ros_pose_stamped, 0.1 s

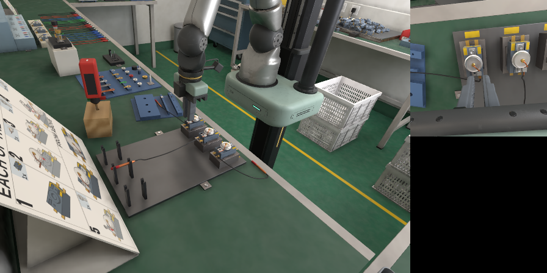R 402 78 85, 0 0 -100, 0 100 0, 13. Base. Camera 772 632 503, -50 -63 -60, -82 57 8
pose: {position: {x: 0.4021, y: 0.0778, z: 0.0848}, orientation: {x: -0.002, y: -1.000, z: 0.001, w: 0.002}}
gripper: {position: 0.0129}
base: {forward: 0.0000, left: 0.0000, turn_left: 0.000}

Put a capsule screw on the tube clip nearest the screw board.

pose: {position: {x: 0.3941, y: 0.0475, z: 0.0948}, orientation: {x: -0.020, y: -1.000, z: 0.001, w: 0.002}}
